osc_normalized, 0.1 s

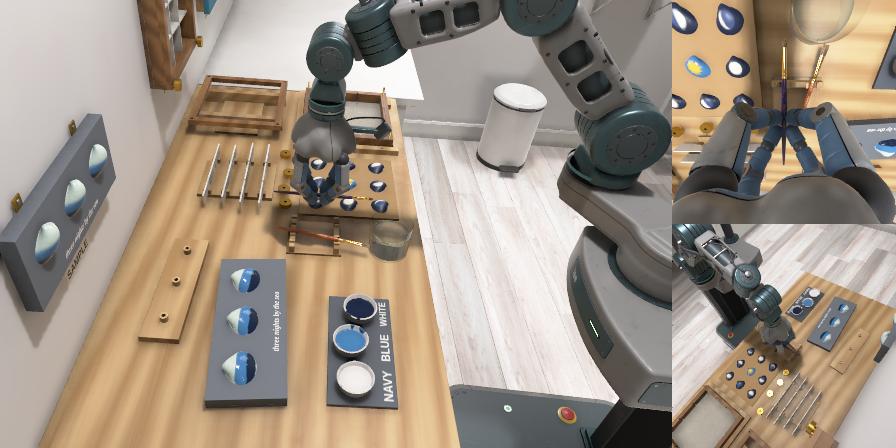R 605 -150 92, 1 0 -100, 65 76 1, 12, tips 0 -15 156, 16 0 157, 0 15 157, -16 0 156. Base. Camera 563 620 670, 1 -77 -64, -99 -7 8

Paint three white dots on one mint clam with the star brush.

[-0.005, 0.113, 0.015, 0.011, -0.078, 0.006, 1.00, 0.000, 0.000, 0.000, 0.000, 0.000, 0.000, 0.000, 0.000, 0.000, 0.000, 0.000, 0.000, 0.000, 0.000, 0.000]
